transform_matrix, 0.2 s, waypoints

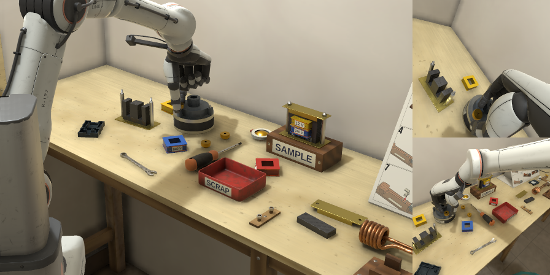R 639 -339 86, 1 0 -100, 96 -28 1, 18, tips 22 39 176, 22 95 179, 9 62 105, -14 58 93, -31 56 83. Base. Camera -1066 -263 799, 90 -8 -43, -8 -100 1
matrix: 0.283 0.959 0.013 0.639 0.959 -0.283 0.002 -0.339 0.006 0.012 -1.000 0.086; gripper: 0.018; thumb: 0.022 0.039 0.176; index: 0.022 0.095 0.179; middle: 0.009 0.062 0.105; ring: -0.014 0.058 0.093; little: -0.031 0.056 0.083
base: 0.000 0.000 0.000

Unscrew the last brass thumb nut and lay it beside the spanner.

matrix: 0.280 0.960 0.013 0.639 0.960 -0.280 -0.001 -0.339 0.002 0.013 -1.000 0.087; thumb: 0.022 0.040 0.176; index: 0.022 0.094 0.178; middle: 0.009 0.062 0.106; ring: -0.014 0.057 0.094; little: -0.030 0.056 0.085
